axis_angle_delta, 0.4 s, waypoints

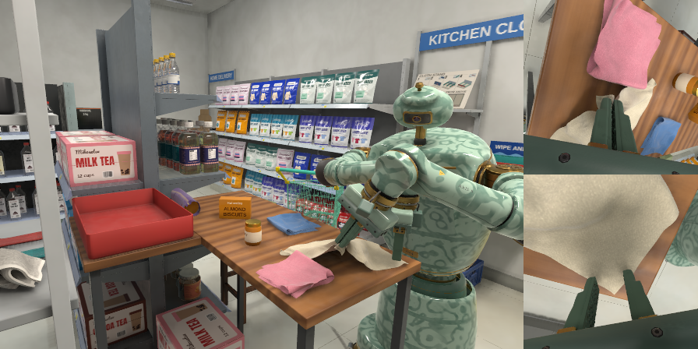R 496 141 29, 0 0 -100, -86 -50 0, 31. L 673 112 92, 13 -49 -86, 10 -86 51, 2. Base. Camera 1204 545 374, -57 -80 -20, -82 58 2

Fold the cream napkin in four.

right position: -0.1 0.2 -1.7; rotation: -0.30 -0.52 -0.80 0.3
left position: 0.0 0.0 0.0; gripper: 0.0
base: 0.0 0.0 0.0
